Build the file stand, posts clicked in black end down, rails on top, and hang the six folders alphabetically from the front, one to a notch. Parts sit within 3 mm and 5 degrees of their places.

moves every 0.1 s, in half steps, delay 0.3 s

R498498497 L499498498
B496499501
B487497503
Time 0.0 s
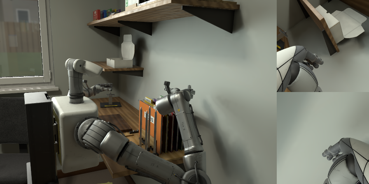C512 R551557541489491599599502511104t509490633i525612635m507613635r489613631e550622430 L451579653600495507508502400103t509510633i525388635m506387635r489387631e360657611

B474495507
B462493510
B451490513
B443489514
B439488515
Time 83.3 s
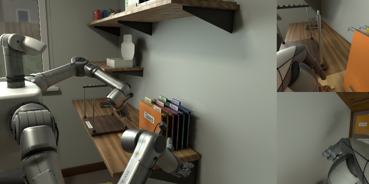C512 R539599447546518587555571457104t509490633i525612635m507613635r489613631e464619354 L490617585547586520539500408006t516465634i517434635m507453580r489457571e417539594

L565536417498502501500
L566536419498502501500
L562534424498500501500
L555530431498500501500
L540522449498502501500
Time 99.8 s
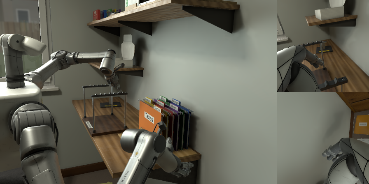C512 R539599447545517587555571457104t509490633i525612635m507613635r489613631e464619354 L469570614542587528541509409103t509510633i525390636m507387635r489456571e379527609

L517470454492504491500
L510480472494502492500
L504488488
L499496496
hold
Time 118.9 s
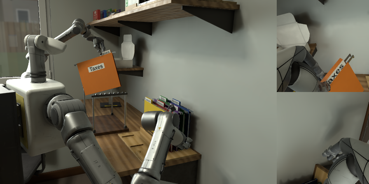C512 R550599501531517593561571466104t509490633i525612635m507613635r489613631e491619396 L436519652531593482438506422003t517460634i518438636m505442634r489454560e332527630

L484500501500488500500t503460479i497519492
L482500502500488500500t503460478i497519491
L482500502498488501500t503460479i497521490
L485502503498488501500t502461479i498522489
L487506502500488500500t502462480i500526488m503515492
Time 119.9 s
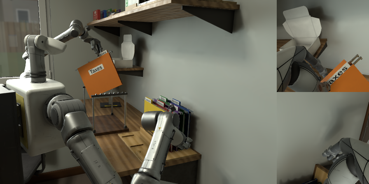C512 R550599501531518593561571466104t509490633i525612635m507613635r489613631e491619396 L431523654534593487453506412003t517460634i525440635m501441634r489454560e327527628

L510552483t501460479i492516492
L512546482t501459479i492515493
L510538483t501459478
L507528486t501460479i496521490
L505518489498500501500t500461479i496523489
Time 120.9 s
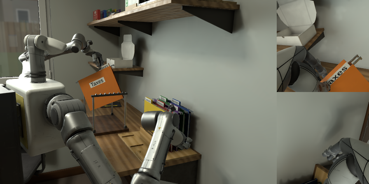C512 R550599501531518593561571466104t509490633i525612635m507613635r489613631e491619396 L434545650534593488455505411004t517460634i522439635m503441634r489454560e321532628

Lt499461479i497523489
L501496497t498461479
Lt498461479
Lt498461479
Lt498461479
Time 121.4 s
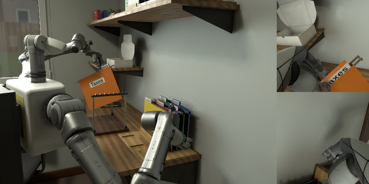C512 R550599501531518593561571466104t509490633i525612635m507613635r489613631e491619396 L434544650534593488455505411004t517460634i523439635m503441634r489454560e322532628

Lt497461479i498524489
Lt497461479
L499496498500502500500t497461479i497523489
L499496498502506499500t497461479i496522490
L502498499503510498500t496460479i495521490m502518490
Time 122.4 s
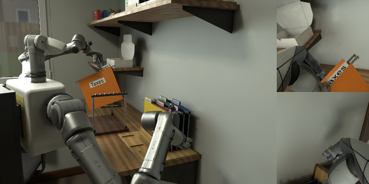C512 R550599501531518593561571466104t509490633i525612635m507613635r489613631e491619396 L435545650534593487448507415004t517461634i519440635m507442634r489454560e320532627

L504498499502514499500t496460479i496519491
L505498497500514500500t496460479i494518491m497516491
L508498497502514499500t496460479i491515493
L508500497502514499500t496460479i494518491m498517491
L511500498501512502500t496461479i499523489
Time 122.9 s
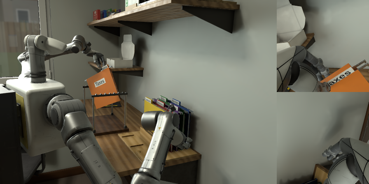C512 R550599501531518593561571466104t509490633i525612635m507613635r489613631e491619396 L437545650533593485439509421004t517461634i531442635m508440635r489454560e320532627

L514500495502512503500t496461479i495522490m498515492
L519502492506514505500t496461479i493519491m495514492
L522504490507512507500t496461479i496521490
L524504489507510507500t496461479m496515492
L525502488507510507500t496461479i498523489m499516491
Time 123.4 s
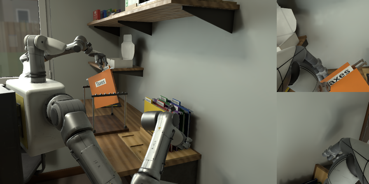C512 R549599501531518593561571466104t509490633i525612635m507613635r489613631e491619396 L440546650529594483429509430004t517461634i524440635m510440635r489454560e325534629

L524504489508510509500t496461479i497523489
L524506489508510509500t496461479i496521490
L522508490508510509500t496461479i496519491m495515492
L522508490507512507500t496461479i497520490
L520508491506512505500t496461479m497516491
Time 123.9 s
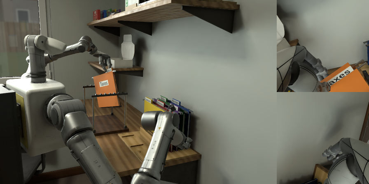C512 R550599501531518593561571466104t509490633i525612635m507613635r489613631e491619396 L447549648520597487422508438004t517461634i525441635m510440635r489454560e334535633

L519510492506512505500t497460479i492516493m499518490
L516510492508512504500t497460479i492515493
L518510490508512504500t497460479m495517491
L518510490506512505500t497461479i493517492
L517510493506512505500t497461479i495519491
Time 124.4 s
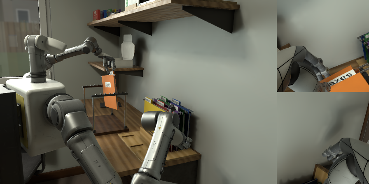C512 R550599501531518593561571466104t509490633i525612635m507613635r489613631e491619396 L452552646512599492415506447004t517461634i529442635m510439635r489454560e341536635

L515510494508512504500t497461479i496520490
L513510494507510503500t497461480i497521490
L513510494505510504500t497461480i494518492
L513510494505512504500t498461479i494517492m495518490
L513510494507512503500t498461479i497520491
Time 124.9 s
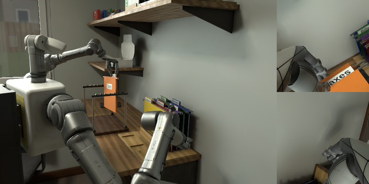C512 R550599501531518593561571466104t509490633i525612635m507613635r489613631e491619396 L457556645507600497410505457004t517461634i528442635m510439635r489454560e346537636

L513510494507512503500t498461480i498521490
L511508495506512501500t498461480i495519491
L509508496504512502500t498461480i495517492m494519490
L507508495504510502500t498461479i497518491
L507506495504508502500t498461480i497519491
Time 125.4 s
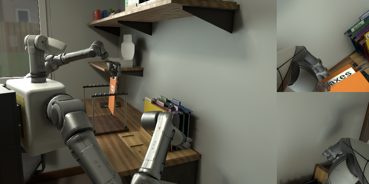C512 R550599501531518593561571466104t509490633i525612635m507613635r489613631e491619396 L461560645504600502405504468004t517461634i525442635m511439635r489454560e350539637

L504504495t498461480
Lt498461479i498520490m494519489
Lt498461479
Lt498461480i498520491
Lt499461480i497519492
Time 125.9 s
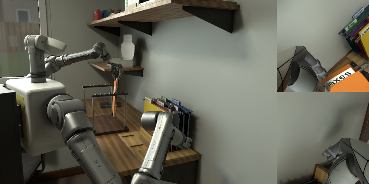C512 R550599501531518593561571466104t509490633i525612635m507613635r489613631e491619396 L463563645502600505403503475004t517461634i523441635m511439635r489454560e352540638

Lt499461479i498519491
L494498495501496497500t499461479i498520490m495520488
L491502494502494496500t499461479i496518491
L488502493504492495500t499460479i494513494
L488502493501490494500t499459479
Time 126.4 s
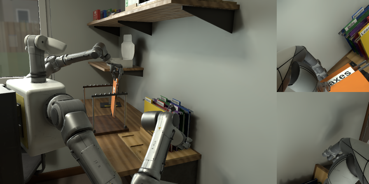C512 R550599501531518593561571466104t509490633i525612635m507613635r489613631e491619396 L463563645503600505403504474004t517461634i527442635m511439635r489454560e352540638

L488502493501490494500t499460479i496517492m500519489
L489502495504492495500t499462480i496521490
L491504494504492495500t498462480
L490504492502492496500t499462480e489498498
L490504492502492496500t499462480i495518492
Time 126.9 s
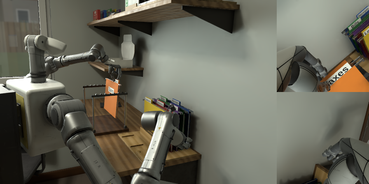C512 R549599501531518593561571466104t509490633i525612635m507613635r489613631e491619396 L460564644507600507406508467004t517460633i525439636m506440635r489454560e347541637

L490502492502492496500t499461480
L490502492502494496500t499462480
L492500496501496497500t499462480i496520491
Lt498462480i497521490
Lt498462480i498523489
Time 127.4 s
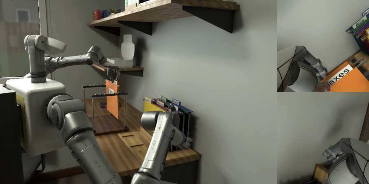C512 R549599501531517594561571466104t509490633i525612635m507613635r489613631e491619396 L458566643510599509409513461004t517460634i525440635m507440635r489454560e343541637

Lt498462480i502526487
Lt498462480i501526487m499517490
L501498497t498462480i496520491
L504506499t498460479i496516492
L507514500t498460479i498519491
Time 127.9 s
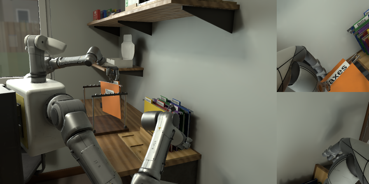C512 R550599501531518593561571466104t509490633i525612635m507613635r489613631e491619396 L458567643511599510410513459004t517461634i526441635m507440635r489454560e343541637

L503518498t498461480i501523489
L499518496t497462480i498523489
L493516493t497462480i497520491m497519489
L484512491500502500500t497461479i497518492
L476504490498504501500t498461479i496516493
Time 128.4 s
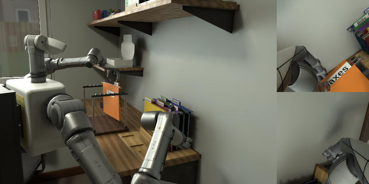C512 R550599501531518593561571466104t509490633i525612635m507613635r489613631e491619396 L459570644510599510410513460004t517461634i524440635m508440635r489454560e343543637

L470498489499506503500t498461479i495515493
L470498489499506503500t498461479i494514494
L470500489498506501500t498461480
L470498489498504501500t498461480i495516493
L473502489501504502500t498461480i496517492
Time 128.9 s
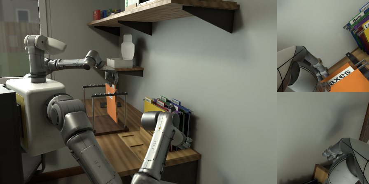C512 R550599501531517594561571466104t509490633i525612635m507613635r489613631e491619396 L454573641510599509408512462004t517461634i527441635m508440635r489454560e338543636

L484506491502502503500t498461480i497518492
L494510495503498505500t498461480i497518492
L498512494505498504500t498461480i496516493
L499512496505498504500t498460479i495512494
L498510497505498504500t498461479i495514493
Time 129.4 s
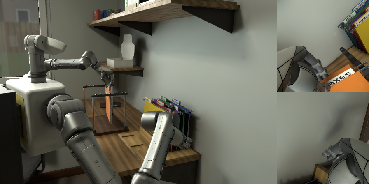C512 R549599501531517594561571466104t509490633i525612635m507613635r489613631e491619396 L449574639508599510407511466004t517461634i528442635m508439635r489454560e333542635

L498510497t498461479
L499510498501500502500t498461480m497521488
Lt498461480i496516493
L497510499t498461480
Lt498461480
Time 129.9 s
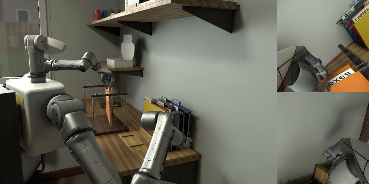C512 R550599500531517594561571466104t509490633i525612635m507613635r489613631e491619396 L449576639506599514407510466004t517460633i526441635m508439635r489454560e335543635

Lt498479492i498508497m498511495
L497506499t500501500i499500500m500501500
L497502499i500499500m500499500
hold
L497500499t500500499i500499500m500499500
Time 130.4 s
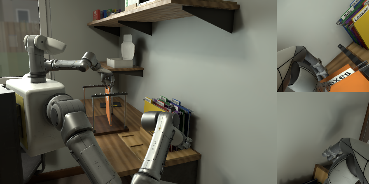C512 R550599501531517594561571466104t509490633i525612635m507613635r489613631e491619396 L449576639506599514406510466005t517461634i526441635m508439635r489454560e335543635

Li500499500
L496490498t499504500i500495500m500496500r500500501
L498476497t499508501i500490500m499491500r500502505
L499460498r500503507
L499450498t499504500i499494500m499495500r500503507
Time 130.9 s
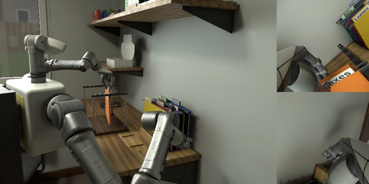C512 R550599501531517593561571466104t509490633i525612635m507613635r489613631e491619396 L449576639505599514406509466010t516464633i526439635m508436636r489454560e335543635

L499452498m500499500r500501506e508478497
L497462499r500500504
L497476499m500501500
hold
L497498499r500500501
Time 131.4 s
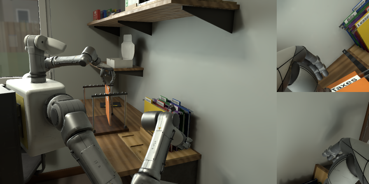C512 R550599501531517593561571466104t509490633i525612635m507613635r489613631e491619396 L449566639505599514406510466026t515470634i525429635m507428635r489457569e336538634

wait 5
L497500499
hold
hold
hold
Lt500501501i500498501
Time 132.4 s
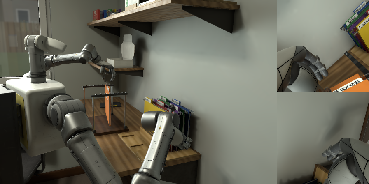C512 R550599501531517593561571466104t509490633i525612635m507613635r489613631e491619396 L449564639505599514406510466025t515470634i525429635m507429635r489457571e336538634

Lt498509502i499488503m499508494
Lt496523502i497474502m498523474
Lt495532500i495468500m499524456
Lt495530497i492472496m500513460
Lm501501474
Lm501500488
Lm501500494
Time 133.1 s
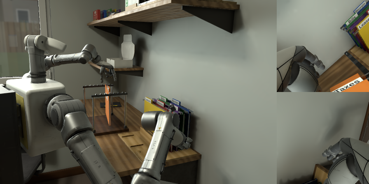C512 R550599501531517593561571466104t509490633i525612635m507613635r489613631e491619396 L449564639505599514406510466056t510498636i522397637m505454599r489457571e336538634

hold
L496498498500504500500t500498501i499500500
L498498497503512501500
L497498495503522501500
L497498495503530501500i500499500
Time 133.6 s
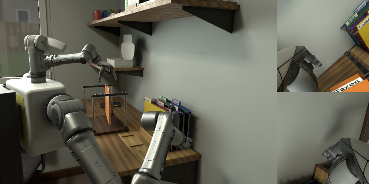C512 R550599501531517593561571466104t509490633i525612635m507613635r489613631e491619396 L449564639505599514406509467071t509510633i516391635m507453581r489457571e336538634

L495498493504532499500
L497496492506534498500
L497498492507536500500
L497500492507536500500
L497500492506536498500
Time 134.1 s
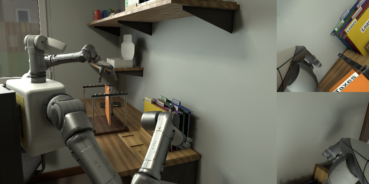C512 R550599501531517594561571466104t509490633i525612635m507613635r489613631e491619396 L449564638509598516401510493069t509508634i516391635m507453581r489457571e333538634

L497498492506536498500
L497498492508536497500
L497500492508534497500
L497500492508534497500
L497500492509536496500e504502502
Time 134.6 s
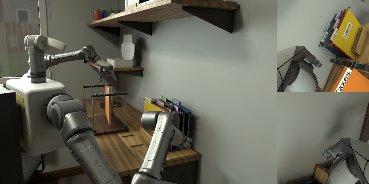C512 R550599501531517594561571466104t509490633i525612635m507613635r489613631e491619396 L449564636516597519404511527069t509508634i516391635m507453581r489457571e332539634

L495500493509536496500
L495500493510534493500
L495502493510534493500
L497502495510534493500
L497502495512534492500
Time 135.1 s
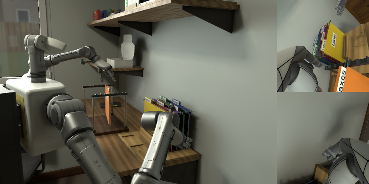C512 R550599501531517593561571466104t509490633i525612635m507613635r489613631e491619396 L449564634527594521418511557069t509508634i516391635m507453581r489457571e332540634

L497502495510532490500
L495502493510532490500
L495502493512532489500
L497502495511532488500
L497504495510532486500
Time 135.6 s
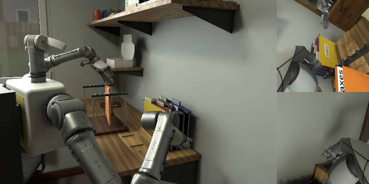C512 R550599501531517594561571466104t509490633i525612635m507613635r489613631e491619396 L449565633540589520440509580069t509508634i516391635m507453581r489457571e333544635

L495504496510530486500e501510502
L495504496511526488500
L497502495509520489500
L498502497506516491500
L497500499504510495500
